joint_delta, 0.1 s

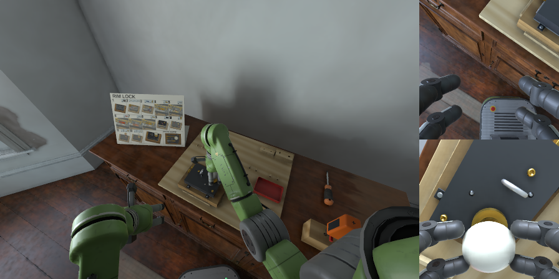R joints -17 -14 76 52 117 151 135, 479 -72 1062, 0 0 -100, 100 0 0, 40, tips 19 -29 130, 18 27 130, -18 27 130, -18 -27 130. L joints -12 -65 64 134 49 -140 153, 311 171 1151, 42 0 -91, 0 -100 0, 58, tips 18 37 147, 18 -37 147, -18 -37 147, -18 37 147. Torso joints 847. Base. Camera 110 -9 1694, 68 -8 -73, -12 -99 0

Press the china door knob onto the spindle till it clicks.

R500501500499500500500515t499493503i500508504m500509503r500492503 L500500499500500501500499i500500500m500500500r500501501 B500500500
